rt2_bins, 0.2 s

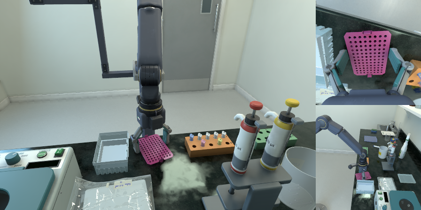R 608 -35 10, 1 0 -100, -29 96 0, 87. Camera 1062 -77 405, -87 12 -48, 14 99 0

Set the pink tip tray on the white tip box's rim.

0 128 128 128 128 128 128 45
